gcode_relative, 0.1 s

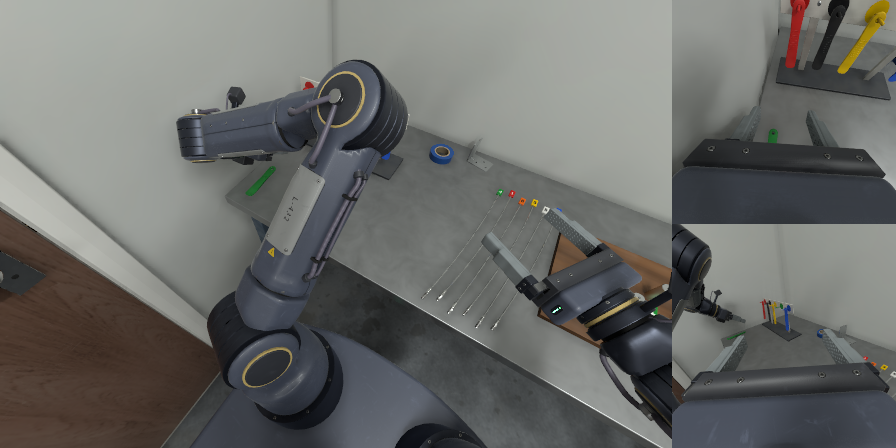R 376 -60 222, 56 83 -7, 83 -56 -5, 110. L 424 479 94, 77 7 -64, 9 -100 0, 66. Camera 32 39 580, 48 31 -82, 54 -84 0

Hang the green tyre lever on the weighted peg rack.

T2 G91 G1 X-8.8 Y0.4 Z-4.0 A-0.3 B4.1 C-0.2 S65.9
